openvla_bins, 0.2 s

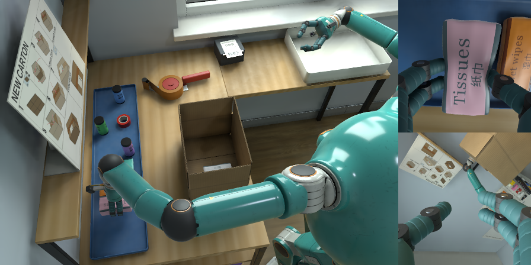R 394 -348 1289, -80 51 -31, 47 86 19, 30, tips 0 -24 145, 12 23 146, -12 24 147. L -276 237 1144, -12 60 79, -15 -80 58, 41, tips 0 30 146, 12 -27 147, -12 -27 147. Base. Camera 1144, -2 -58 -81

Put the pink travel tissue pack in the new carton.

128 128 128 128 128 128 61 128 128 128 128 128 128 128 128 128 146 100 110 128 131 126 52 128 128 128 128 128 128 128 128 128 128 128 128
